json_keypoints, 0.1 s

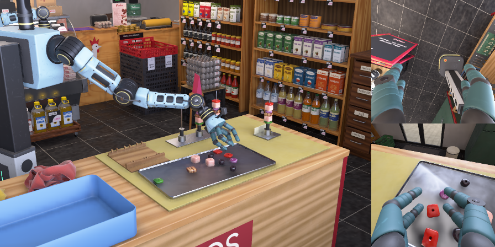R 335 -836 73, -4 -76 -65, -100 5 0, 40, tips 19 -28 131, 19 28 131, -19 28 131, -19 -27 131. L 419 341 303, 0 0 -100, 0 -100 0, 112, tips 19 66 131, 19 -66 131, -19 -66 131, -19 66 131. Base. Camera -1122 -1576 751, 79 52 -34, 55 -84 0
{"right": {"points": [339.1, -744.9, 151.3, 364.6, -837.5, 73.4, 304.7, -834.7, 73.5], "thumb": [18.6, -28.1, 131.3], "index": [18.6, 28.0, 131.0], "middle": [-18.6, 27.6, 131.0], "ring": [-18.6, -27.5, 130.7]}, "left": {"points": [419.2, 340.7, 422.8, 418.9, 274.8, 302.8, 418.9, 406.5, 302.7], "thumb": [18.6, 66.1, 131.0], "index": [18.6, -66.1, 131.0], "middle": [-18.6, -66.1, 131.0], "ring": [-18.6, 66.1, 131.0]}, "base": [0.0, 0.0, 0.000]}

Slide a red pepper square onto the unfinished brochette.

{"right": {"points": [335.4, -744.7, 148.4, 365.7, -835.8, 70.4, 305.5, -836.1, 70.6], "thumb": [18.6, -27.7, 131.3], "index": [18.6, 28.5, 130.9], "ring": [-18.6, -27.1, 130.2]}, "left": {"points": [419.2, 340.9, 422.8, 419.0, 274.9, 302.8, 418.9, 406.6, 302.7]}}
